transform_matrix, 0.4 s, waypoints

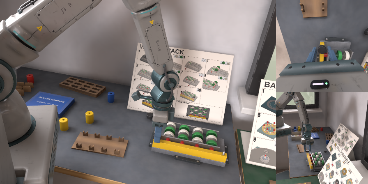R 152 -459 72, 0 0 -100, 95 -30 0, 38. Base. Camera -526 -219 648, 85 -20 -50, -19 -98 7
matrix: 0.304 0.953 0.001 0.152 0.953 -0.304 -0.003 -0.459 -0.003 0.002 -1.000 0.072; gripper: 0.038
base: 0.000 0.000 0.000

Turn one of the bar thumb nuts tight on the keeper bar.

matrix: 0.288 0.958 0.000 0.153 0.958 -0.288 -0.003 -0.459 -0.003 0.001 -1.000 0.072; gripper: 0.016
